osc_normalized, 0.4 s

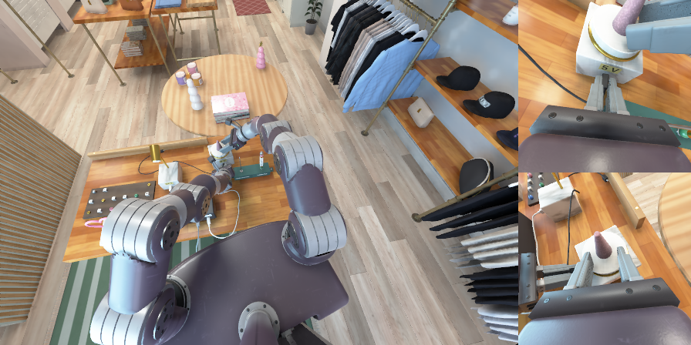R 625 -110 902, 32 69 -65, 91 -42 0, 45. L 550 -78 840, 74 -18 -64, -9 -98 18, 12. Base. Camera -2 -27 1665, 47 -20 -86, -40 -92 0

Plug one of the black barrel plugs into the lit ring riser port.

[-0.007, -0.001, 0.004, 0.000, 0.000, 0.000, 0.05, 0.028, -0.006, -0.001, 0.000, 0.000, 0.000, 1.00, 0.000, 0.000, 0.000]
